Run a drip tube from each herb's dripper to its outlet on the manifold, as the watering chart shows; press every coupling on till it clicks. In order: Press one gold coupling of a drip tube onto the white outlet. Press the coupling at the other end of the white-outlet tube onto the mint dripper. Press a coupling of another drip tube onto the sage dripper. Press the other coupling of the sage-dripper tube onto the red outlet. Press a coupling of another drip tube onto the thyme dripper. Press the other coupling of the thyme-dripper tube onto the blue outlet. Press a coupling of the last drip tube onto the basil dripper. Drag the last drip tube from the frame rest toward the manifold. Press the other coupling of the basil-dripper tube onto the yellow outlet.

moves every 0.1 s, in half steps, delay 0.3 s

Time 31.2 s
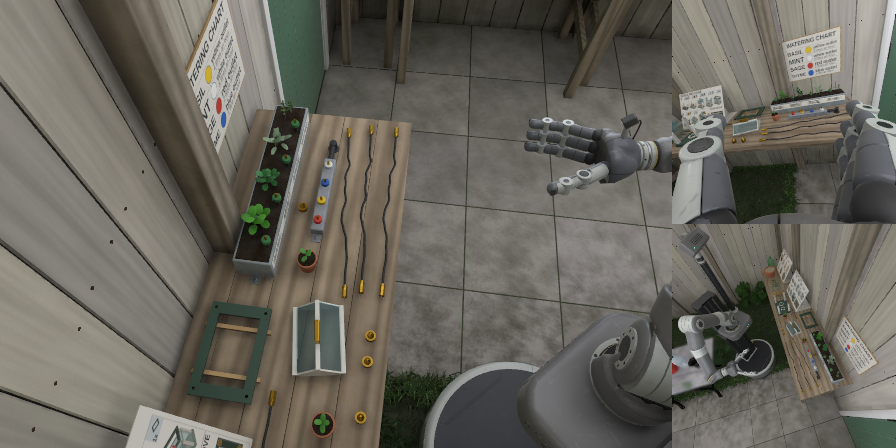C560 R602714410400507503505528596153t500408676i530590678m500590678r470590678e646626361

hold
B505500505
B518500519
B534501535
R490502506 B545502547
B548502550
R499500497 B544502545
B533501534
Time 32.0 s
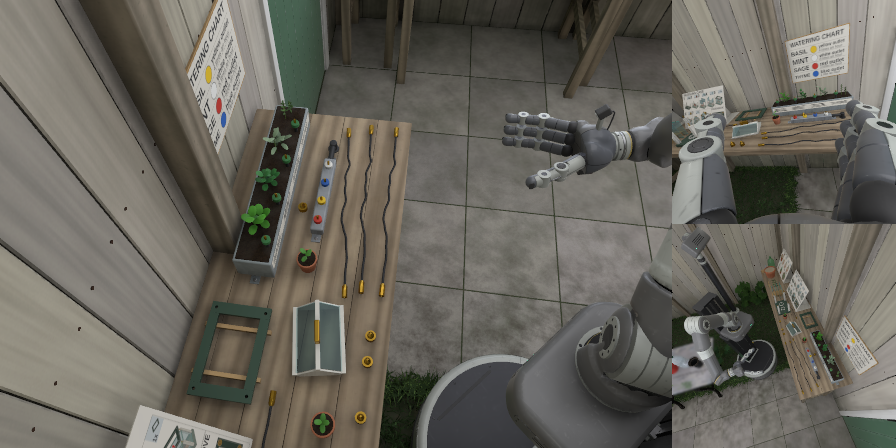C560 R582714417400507494496528596153t500408676i530590678m500590678r470590678e630626372

B518500517
R508498498
R508496498
hold
hold
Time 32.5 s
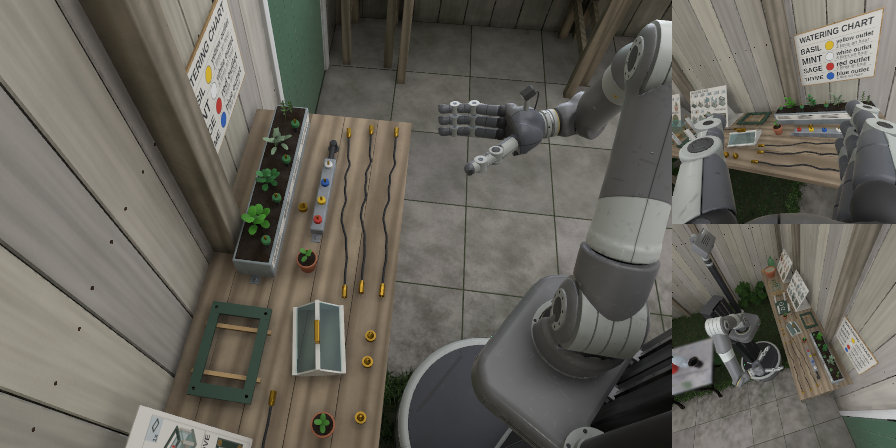C560 R560714423402507483486528595153t500408676i530590678m500590678r470590678e612626384

hold
hold
Ri500501500r500501500
Ri500508497r500508497
Ri500517491r500517491
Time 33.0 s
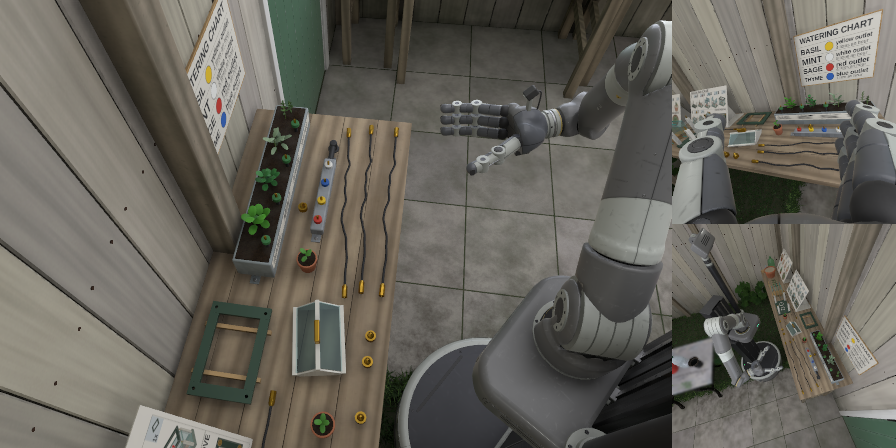C560 R561714423402507483486528595153t500408676i530590678m500590678r470590678e613626383

Ri500528483r500528483
Ri500523485r500523485
Ri500517487r500517487
Ri500509493r500509493
hold
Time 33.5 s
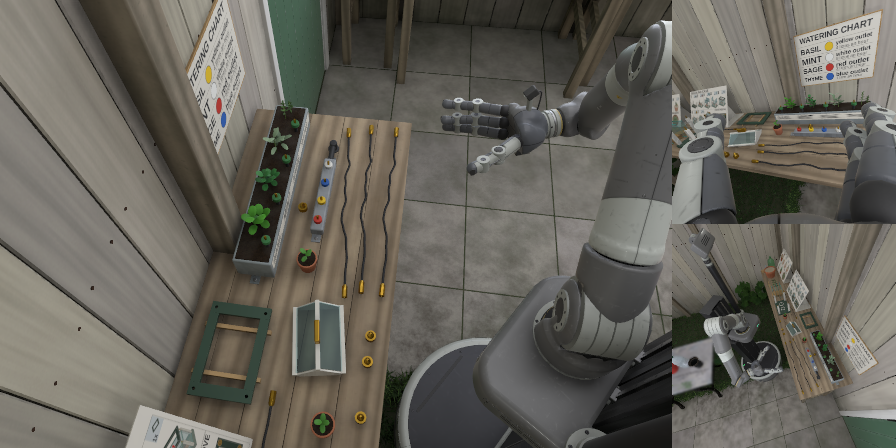C560 R561714423402507483486528595153t500407676i530616664m500590678r470616664e613626383

hold
R499502502502498497500t500506500m500494500
R499504506506496494500t500512500m500488500
R496506511511494493500t500511500m500489500
R496510516514490487500t500510499m500490499
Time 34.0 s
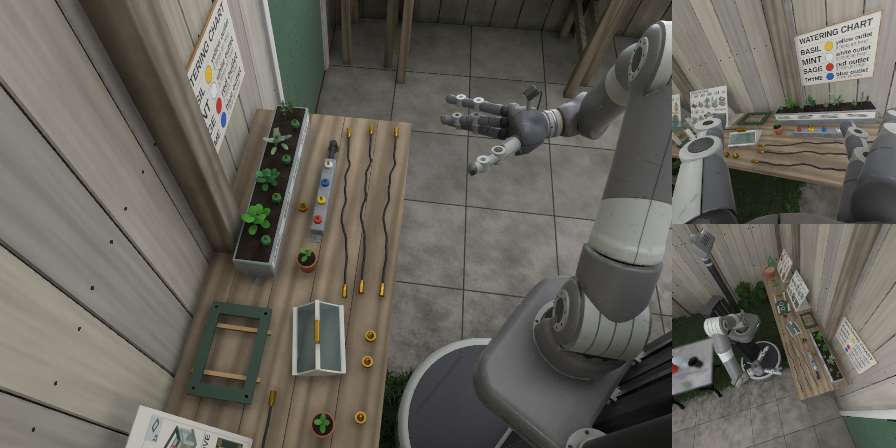C560 R561714423402507483486528595153t500408676i530625657m500590678r470625657e613626383

R494514519520486481500t500508499m500490499
R493516524524486479500t500507500m500489500
R492518526525484477500t500506500m500488500
R492520526525484477500t500507500m500488500
R491522527525484477500t500507500m500488500
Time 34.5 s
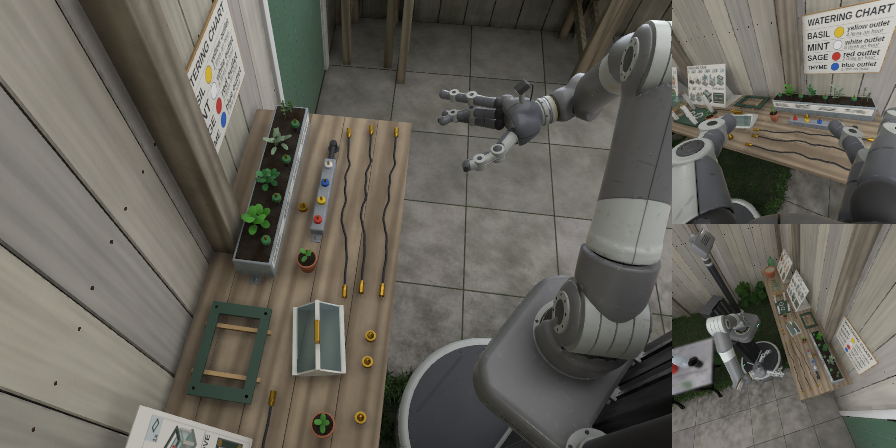C560 R559718427406524475478515597123t500424676i530625657m500570678r470625657e608625383

R490522529526484478500t500508499m500488500
R489524531526484478500t500508499m500488500
R487526532526486478500t500509499m500488495
R486526533526486478500t500509500m500488490
R487526534526484478500t500510500m500487483
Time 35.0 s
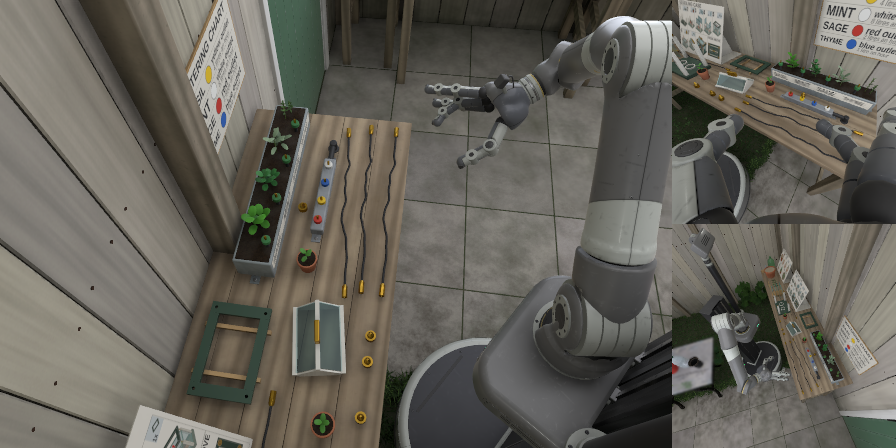C560 R557724435418549470464498593094t500434676i530625657m500552678r470625657e601625384

R487530534525484480500t500510501m500488487
R485530535525484480500t500510499m500489492
R483530538526484478500t500512493m500490498
R482532540526482478500t500512488m500494499
R480534539525482480500t500512484m500495500
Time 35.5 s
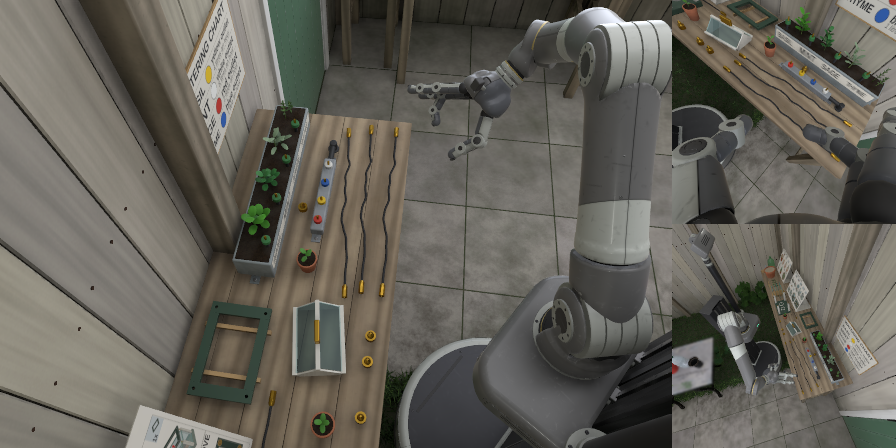C560 R554733445434570472449485585061t500447676i530625657m500531661r470625657e593626385

R480534539527484481500t500512488m500496500
R480534539527484481500t500509493m500497500
R479534541527482481500t500507498
R478538543527482481500t500505500
R478538543527482481500t500505500
